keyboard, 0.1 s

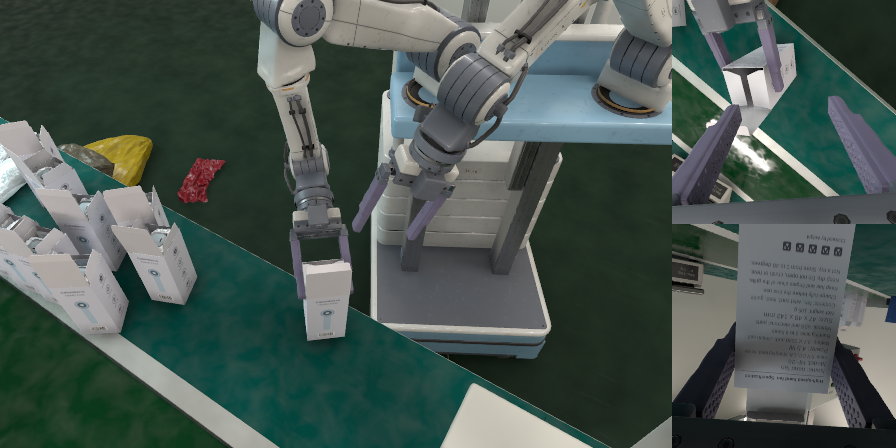R -25 676 464, 13 30 -95, 99 4 14, 67. L 70 556 491, -36 93 -5, 92 36 13, 80. Camera 819, -1 74 67, 100 1 0

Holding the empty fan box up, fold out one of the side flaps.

R> x2
